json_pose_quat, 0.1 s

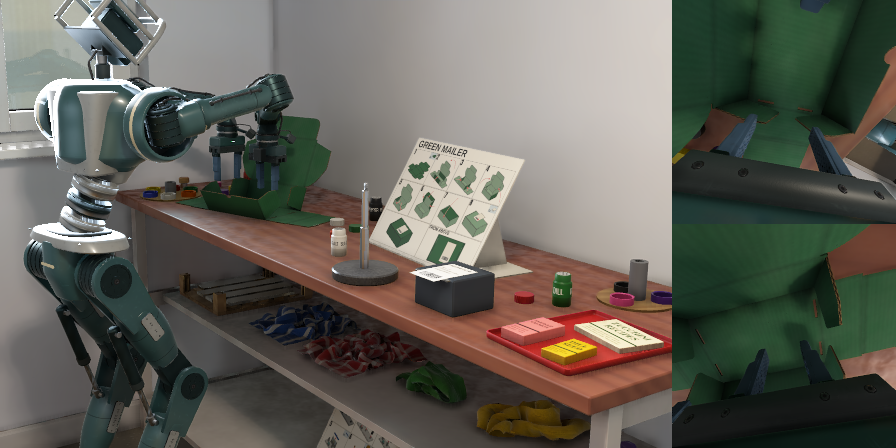R 523 -73 83, 0 0 -100, 8 -100 0, 44. L 505 90 94, -4 -1 -100, -100 -8 4, 73. Base. Camera -1303 -2071 577, 71 67 -22, 69 -73 1
{"right": {"position": [0.523, -0.073, 0.083], "rotation": [0.000, -0.999, -0.042, 0.001], "gripper": 0.044}, "left": {"position": [0.505, 0.090, 0.094], "rotation": [0.017, 0.736, -0.677, -0.009], "gripper": 0.073}, "base": [0.000, 0.000, 0.000]}

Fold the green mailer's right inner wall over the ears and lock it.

{"right": {"position": [0.523, -0.099, 0.110], "gripper": 0.004}, "left": {"position": [0.510, 0.092, 0.071], "rotation": [0.005, 0.736, -0.677, -0.003], "gripper": 0.066}}
